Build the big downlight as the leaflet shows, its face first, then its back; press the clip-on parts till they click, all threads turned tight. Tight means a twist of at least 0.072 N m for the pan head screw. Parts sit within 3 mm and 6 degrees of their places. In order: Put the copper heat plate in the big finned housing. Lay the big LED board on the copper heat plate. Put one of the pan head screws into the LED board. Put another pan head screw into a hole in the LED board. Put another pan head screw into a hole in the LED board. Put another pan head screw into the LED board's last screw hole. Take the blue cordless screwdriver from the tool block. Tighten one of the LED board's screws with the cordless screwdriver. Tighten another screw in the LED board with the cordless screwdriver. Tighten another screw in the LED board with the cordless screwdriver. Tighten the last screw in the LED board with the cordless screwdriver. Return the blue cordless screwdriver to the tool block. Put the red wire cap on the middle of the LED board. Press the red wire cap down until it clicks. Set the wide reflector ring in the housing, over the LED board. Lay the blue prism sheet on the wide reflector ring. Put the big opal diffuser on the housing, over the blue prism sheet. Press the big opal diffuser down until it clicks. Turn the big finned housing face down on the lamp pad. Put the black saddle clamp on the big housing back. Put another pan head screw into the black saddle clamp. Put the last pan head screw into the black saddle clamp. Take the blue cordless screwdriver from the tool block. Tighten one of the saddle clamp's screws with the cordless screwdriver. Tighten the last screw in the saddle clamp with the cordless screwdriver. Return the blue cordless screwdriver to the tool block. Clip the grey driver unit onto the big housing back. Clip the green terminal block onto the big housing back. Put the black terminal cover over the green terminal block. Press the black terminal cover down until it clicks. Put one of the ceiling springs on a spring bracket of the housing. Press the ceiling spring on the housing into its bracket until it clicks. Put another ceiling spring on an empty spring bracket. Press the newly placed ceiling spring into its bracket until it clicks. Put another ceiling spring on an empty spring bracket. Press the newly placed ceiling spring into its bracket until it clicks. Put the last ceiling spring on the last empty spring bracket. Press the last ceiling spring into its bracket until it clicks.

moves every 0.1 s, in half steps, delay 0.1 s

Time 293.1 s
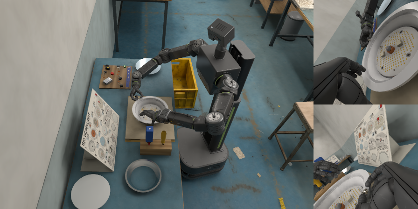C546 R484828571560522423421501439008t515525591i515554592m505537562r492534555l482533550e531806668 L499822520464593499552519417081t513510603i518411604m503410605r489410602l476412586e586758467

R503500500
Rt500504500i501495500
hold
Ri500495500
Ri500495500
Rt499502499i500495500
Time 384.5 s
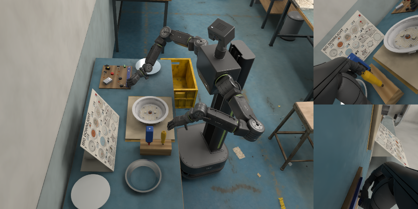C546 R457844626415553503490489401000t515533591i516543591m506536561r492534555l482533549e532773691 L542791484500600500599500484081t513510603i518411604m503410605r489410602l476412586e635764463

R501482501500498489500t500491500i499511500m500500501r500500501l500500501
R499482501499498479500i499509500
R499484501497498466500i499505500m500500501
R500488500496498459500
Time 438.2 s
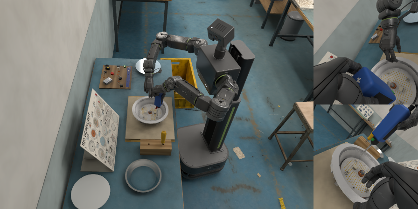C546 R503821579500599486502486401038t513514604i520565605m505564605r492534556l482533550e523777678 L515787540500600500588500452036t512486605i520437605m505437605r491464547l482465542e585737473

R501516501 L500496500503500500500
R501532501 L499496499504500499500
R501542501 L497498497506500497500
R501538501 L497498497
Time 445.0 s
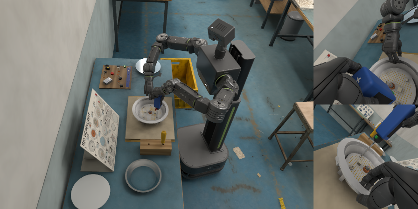C546 R503829579500599485502485401014t513528604i520554606m506555605r491536547l482535543e524780678 L514791540501600502588500452036t513486604i520438605m505438605r491464547l482465542e584740472

hold
L503510500
hold
hold
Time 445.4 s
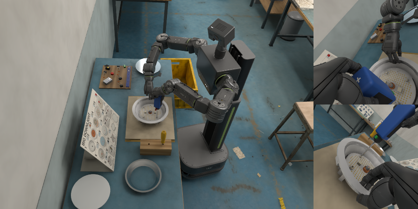C546 R503829579500599485502485401014t513528604i520554606m506555605r491536547l482535543e524780678 L514791540501600502588500452036t513486604i520438605m505438605r491464547l482465542e584740472

hold
L503510500
hold
hold
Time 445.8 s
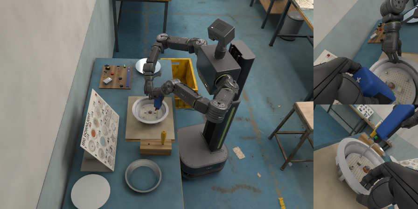C546 R503829579500599485502485401014t513528604i520554606m506555605r491536547l482535543e524780678 L514791540501600502588500452036t513486604i520438605m505438605r491464547l482465542e584740472

hold
hold
L503510500t497464487m500514495
L501510501t490463487m501511496
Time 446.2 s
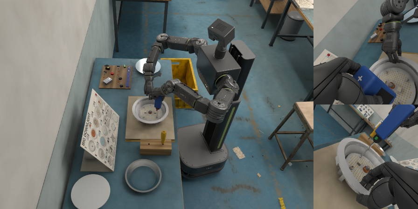C546 R503829579500599485502485401014t513528604i520554606m506555605r491536547l482535543e524780678 L514792540501600503588500453034t525487604i518438605m504443603r491464547l482465542e584740472

Lt484463487m501509497
Lt481463487
hold
L503506503t480463487
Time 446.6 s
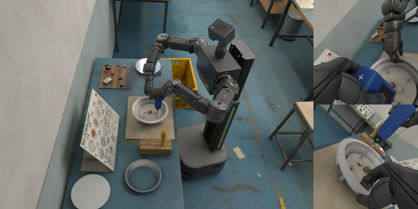C546 R503829579500599485502485401014t514528604i520554606m506555605r491536547l482535543e524780678 L514792539501600503589501454033t526487604i517438605m504443604r491464547l482465542e584740472

L501502501500504497500
L501502501500492497500
L501502501501478499500
L503502500500466500500
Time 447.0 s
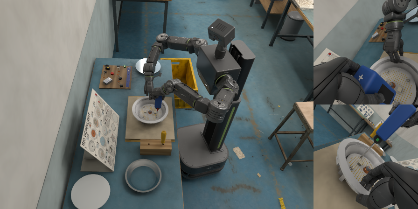C546 R503829579501599485502485401014t514528604i520554606m506555605r491536547l482535543e524780678 L514791540501600503590500457034t524487604i517437605m504442604r491464547l482465542e584739473

L503502500499462499500
L501502501499460499500
L501502501499458499500t487464486i501519495m501514495e483480517
L501502501500458500500
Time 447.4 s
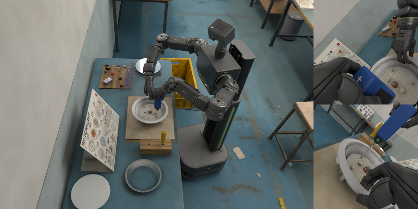C546 R503829579500599485502485401014t514528604i521554606m506555605r491536547l482535543e524781678 L514791540501600503598500480036t515486604i518437605m504439605r491464547l482465542e582737475

L503502500500458500500t490465487i501518496
L501500499500458500500
L501500499499458499500
L501500499499462499500t498466488i498515496m499518494
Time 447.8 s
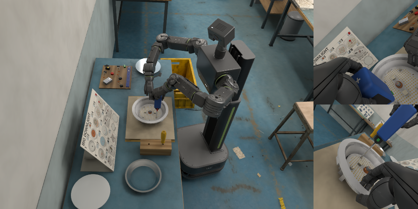C546 R503829579500599485502485401014t514528604i521554606m506555605r491536547l482535543e524781678 L514791540500600503600500506035t506486604i522439605m507437605r491464547l482465542e579734478

L503498500499468499500t501465488e480480523
L503496500499472499500e484470527
L503494500497472500500t505465488i497512497e487460533
L503492500497476500500e492460531
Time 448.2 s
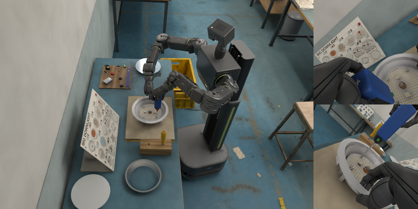C546 R503829579500599485502485401014t514528604i520554606m506555605r491536547l482535543e524780678 L514791540500600503597499525035t504486604i522440605m508437605r491464547l482465542e576730482

L503490500497482500500t507465488i497513497e496466527
Lt508465489e497476520
hold
Lt510465488i497514496m497519493
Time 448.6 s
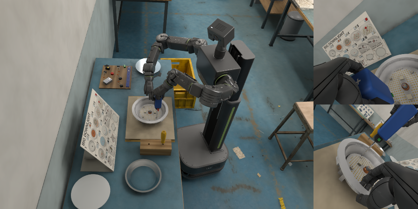C546 R503829579500599485502485401014t514528604i520554606m506555605r491536547l482535543e524781678 L514790540499600503594500535035t504486604i522440605m508437605r491464547l482465542e576725485

L503498500499500499500
Lt511464488i497515496
hold
L501492504500502500500
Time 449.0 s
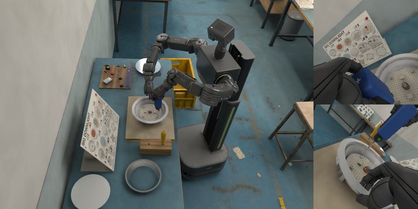C546 R503829579500599485502485401014t514528604i520554606m506555605r491536547l482535543e524780678 L514791540500600502594499535036t509486604i521439605m507437605r491464547l482465542e576725485

L501482510501508501500
L501476518501520501500
L501478527501532501500t507464487
L501486535501542501500
